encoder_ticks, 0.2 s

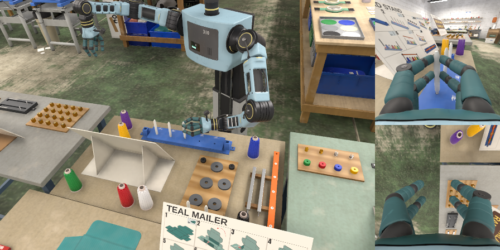R joints 115 80 -98 89 94 -106 -21, 435 -481 410, 0 0 -100, 86 51 0, 49, tips 19 -33 131, 19 33 131, -19 33 131, -19 -33 131. L joints 35 38 -125 98 -90 -74 -138, 300 39 104, 77 -64 0, -64 -77 -1, 6, tips 19 10 130, 19 -13 131, -19 -12 130, -19 10 130. Torso joints 830. Base. Camera 939 844 968, -49 -60 -64, -74 67 -7
3353,2958,929,3066,3119,844,1810,49,19,-33,131,19,33,131,-19,33,131,-19,-33,131,2451,2480,624,3164,1020,1206,474,6,19,10,130,19,-13,131,-19,-12,130,-19,10,130,830,0,0,2048

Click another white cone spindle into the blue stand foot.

3353,2958,929,3066,3119,844,1810,49,19,-33,131,19,33,131,-19,33,131,-19,-33,131,2446,2472,625,3147,1019,1205,482,0,19,-14,117,19,23,107,-19,22,108,-19,-21,109,830,0,0,2048
